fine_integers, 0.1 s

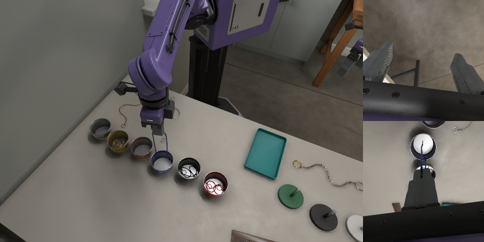R 455 -571 234, 0 0 -100, -79 62 0, 1. L 520 197 198, 0 0 -100, 0 100 0, 94. Camera 799 -687 753, -53 29 -80, 48 88 0
45483,-57108,23378,13726,-28230,43,142,52034,19736,19823,0,31415,-1,9400

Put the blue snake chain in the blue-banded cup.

45599,-57172,18647,13733,-28228,44,20,52053,19720,19815,-3,31418,0,9400
